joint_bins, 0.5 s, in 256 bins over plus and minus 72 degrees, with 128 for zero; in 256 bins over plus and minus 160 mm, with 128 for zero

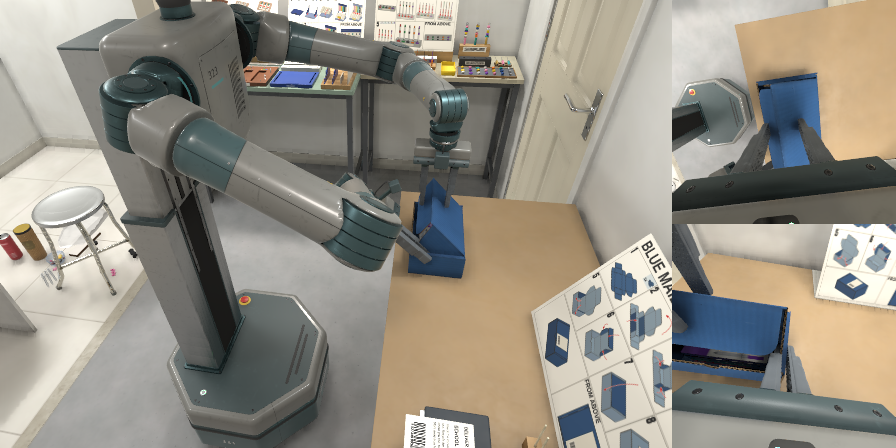R joints 75 18 -119 117 -164 88 118, 591 -47 845, 73 -1 -68, -1 -100 0, 9. L joints 73 24 -80 96 -105 94 -20, 604 79 925, -1 0 -100, 100 -1 -1, 52. Torso joints 773. Base. Camera 540 -838 1590, -16 75 -64, 98 18 -4

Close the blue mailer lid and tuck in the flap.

128 128 128 128 128 128 128 0 128 128 128 127 128 127 127 98 128 128 128 128
